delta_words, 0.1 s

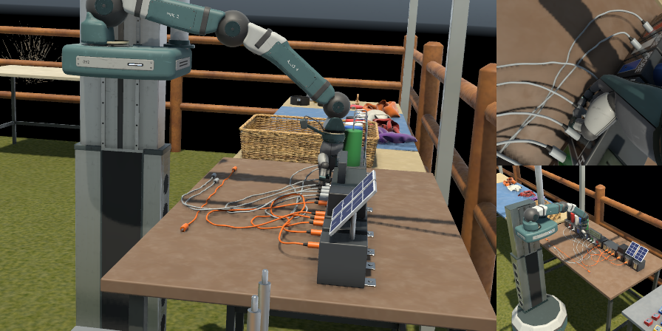R 228 473 1959, -13 79 -59, 12 61 79, 0, tips 19 36 106, 19 57 107, 7 45 62. Base. Camera 498, 1 21 98, 100 -4 0

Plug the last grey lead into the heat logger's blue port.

R right 8 up 2 near 2 tipright 1t502520487i505480485m500500500 B500500500
